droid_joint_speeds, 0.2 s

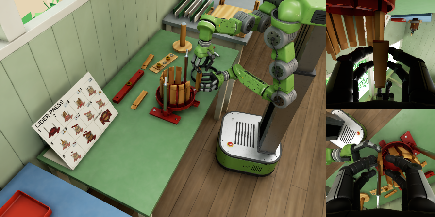R joints -55 51 46 18 113 156 129, 416 281 302, 0 -1 -100, 77 63 -1, 21, tips 18 -18 147, 18 18 147, -18 18 147, -18 -18 147. L joints -35 -25 -8 125 65 88 152, 419 258 168, 77 64 -1, -64 77 0, 27, tips 18 22 146, 18 -22 146, -18 -21 146, -18 22 146. Torso joints 661. Base. Camera 334 1443 1228, 16 -66 -73, -97 -24 0

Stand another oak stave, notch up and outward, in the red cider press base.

[0.01, -0.12, 0.04, -0.05, 0.30, -0.35, 0.29, 0.86, 0.000, 0.016, 0.000, 0.000, -0.016, -0.001, 0.000, -0.017, 0.000, 0.000, 0.016, 0.000, 0.00, 0.00, 0.00, -0.01, -0.01, 0.00, 0.01, 0.90, 0.000, 0.000, 0.000, 0.000, 0.000, 0.000, 0.000, 0.000, 0.000, 0.000, 0.000, 0.000, 0.004, 0.000, 0.000, 0.00]
